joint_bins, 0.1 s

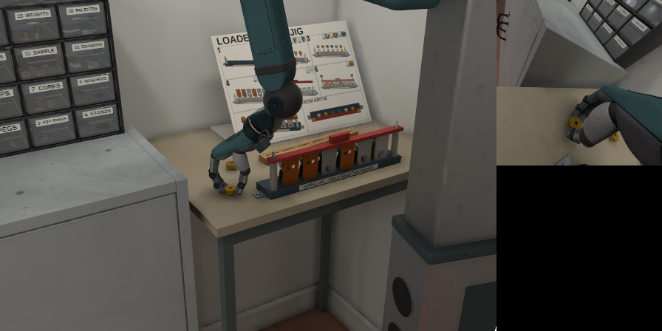R joints -51 91 102 -50 -3, 307 324 17, 2 -2 -100, 60 80 0, 20, tips 15 29 124, 24 64 125, 7 64 125. Torso joints 942. Base. Camera -722 516 551, 89 -20 -42, -23 -97 -2

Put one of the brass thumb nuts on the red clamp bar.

129 120 141 124 128 14 128 128 128 128 128 128 128 128 128 128 128 128 128
